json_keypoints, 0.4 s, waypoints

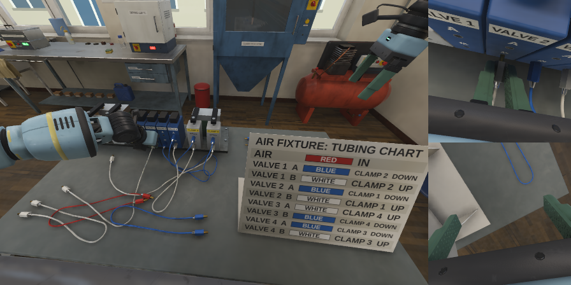R 620 -363 1190, 6 17 -98, 95 -31 0, 110. L 603 305 914, 51 0 -86, 0 -100 0, 15. Base. Head 5 44. Camera 166 7 1372, 72 6 -69, 9 -100 0
{"right": {"points": [613.4, -383.2, 1308.5, 558.4, -343.1, 1190.2, 682.2, -382.8, 1190.6]}, "left": {"points": [541.6, 305.0, 1016.8, 603.4, 287.8, 914.0, 603.4, 322.4, 914.0]}, "base": [0.0, 0.0, 0.000], "head": [0.087, 0.768]}

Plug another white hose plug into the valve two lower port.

{"right": {"points": [614.4, -383.4, 1308.0, 559.3, -343.3, 1189.8, 683.1, -382.9, 1190.1]}, "left": {"points": [553.9, 304.8, 1016.7, 616.1, 294.8, 914.1, 616.1, 314.8, 914.1]}, "head": [0.089, 0.766]}
